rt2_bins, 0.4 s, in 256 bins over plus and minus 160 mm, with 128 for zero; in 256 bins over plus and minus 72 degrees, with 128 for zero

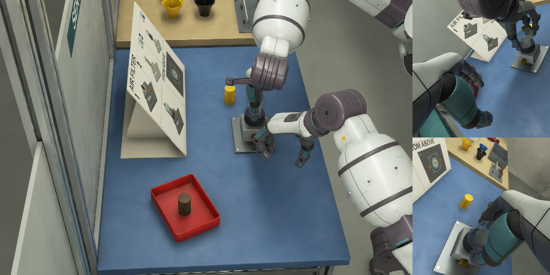R 637 34 973, 0 0 -100, 8 -100 0, 61, tips 21 17 153, 30 98 155, 5 98 154. L 553 303 1062, -1 0 -100, -92 40 1, 60, tips 21 -18 153, 30 -99 154, 6 -98 154. Camera 645 1312 2126, 7 -70 -71, -99 -11 1

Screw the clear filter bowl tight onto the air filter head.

0 127 131 128 127 128 212 126 128 129 128 128 128 128 128 128 128 128 128 128 128 128 128 125 128 128 128 128 128 128 128 128 128
